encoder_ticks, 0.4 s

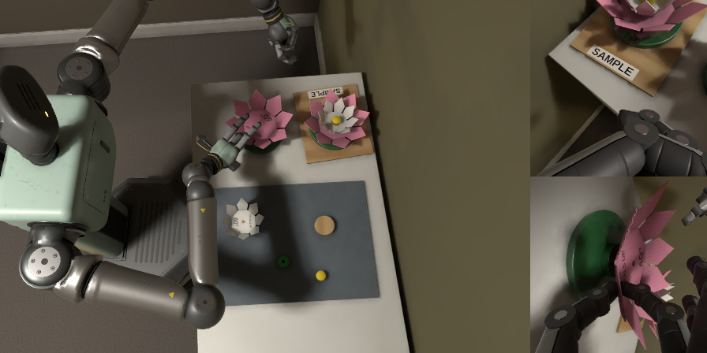R joints 82 19 -100 120 -25 -47 105, 474 184 77, 51 69 -52, 31 41 86, 0, tips 0 -8 144, 23 77 145, 0 6 146, -23 78 145. L joints 81 74 -75 80 -62 18 140, 639 463 109, 50 -41 -76, -73 -67 -13, 0, tips 0 8 133, 23 39 43, 0 15 56, -23 40 39. Torso joints 599. Base. Camera 553 -329 1291, -1 31 -95, 100 2 0
2979,2262,909,3412,1768,1510,3246,0,0,-8,144,23,77,145,0,6,146,-23,78,145,2975,2890,1198,2961,1344,2248,3643,0,0,8,133,23,39,43,0,15,56,-23,40,39,599,0,0,2048

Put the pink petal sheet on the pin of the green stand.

2977,2260,910,3406,1758,1520,3250,0,0,1,141,23,77,145,0,-9,139,-23,78,145,2975,2890,1198,2961,1344,2248,3643,0,0,3,132,23,12,22,0,-2,24,-23,5,19,599,0,0,2048
